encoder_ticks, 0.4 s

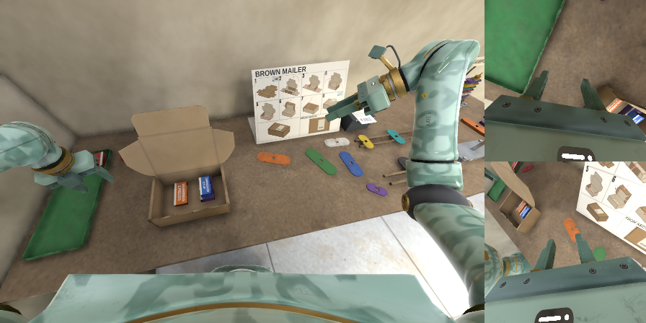R joints 49 31 -2 94 130 -139 21, 533 -261 265, 19 66 -72, 89 -43 -16, 39. L joints 10 83 -16 116 100 -92 87, 382 453 118, 10 5 -99, 51 -86 1, 63. Torso joints 321. Base. Head 0 54. Camera 145 0 567, 58 0 -81, 0 -100 0
2603,2400,2024,3113,3527,468,2287,39,2167,2996,1861,3364,3189,1000,3035,63,321,0,0,2048,2048,2668

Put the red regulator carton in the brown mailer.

2604,2400,2024,3112,3527,468,2287,39,2373,2796,1842,3039,3083,933,2741,63,321,0,0,2048,2049,2668
